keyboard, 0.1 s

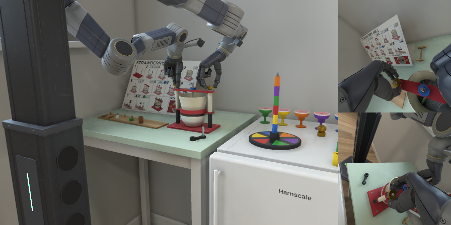R 160 180 1241, 0 100 0, -99 0 -12, 26, tips 15 26 125, 24 67 126, 7 67 125, -10 41 66, -21 40 59. L 30 181 1325, 0 100 0, 11 0 -99, 26, tips 15 -26 124, 24 -67 125, 6 -67 125, -10 -40 66, -21 -39 60. Base. Camera 1218, -1 23 97, 100 3 0

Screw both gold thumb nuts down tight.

R> w1 e2 x19 thumb 0 1 0 index 0 -2 0 middle 0 -1 0 L> a1 r1 e1 x8 index 0 1 0
